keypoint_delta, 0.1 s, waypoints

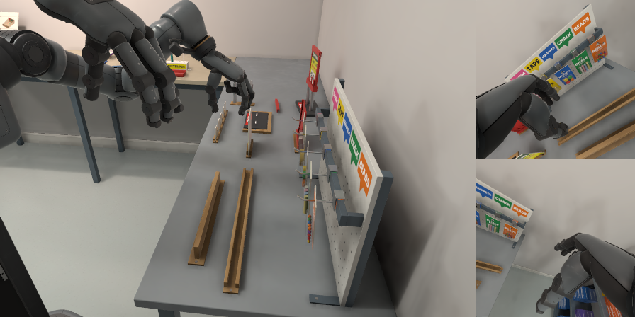R -132 152 380, 0 100 0, 92 0 -39, 96, tips 17 -13 122, 29 106 123, 6 107 125, -18 107 121. L -20 323 754, 0 100 -1, -99 0 11, 50, tips 17 -14 124, 27 -80 125, 6 -80 125, -13 -40 66. Base. Camera 638, 1 53 85, 100 -1 0

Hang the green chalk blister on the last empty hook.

done
